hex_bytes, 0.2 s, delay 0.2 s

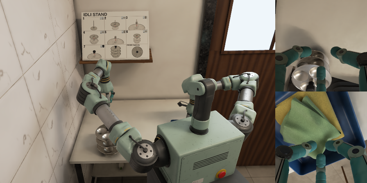R 326 876 1085, 3 100 0, 86 -3 51, 19, tips 0 -18 147, 15 8 147, -15 8 146. L -198 739 1116, 0 100 0, 63 0 78, 40, tips 0 28 146, 24 -14 147, -24 -14 146. Base. Camera 959, -1 51 86, 100 2 0

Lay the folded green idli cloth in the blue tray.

7FC7FC80180F7F67FEDE4800800800800800800800800800800800800800800800B7C800800800800800800800800800800800800
